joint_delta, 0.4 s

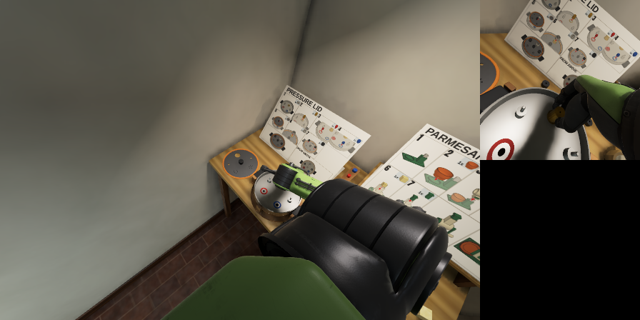R joints -26 42 114 -86 98, 293 -437 72, 0 0 -100, 20 -98 0, 14, tips 8 30 123, 26 56 125, 6 60 125, -10 44 55. Torso joints 867. Base. Head -37 54. Camera 108 -44 772, 46 -35 -81, -61 -80 0

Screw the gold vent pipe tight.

R554465477404560487t520529488i495485493m499486493r500500500
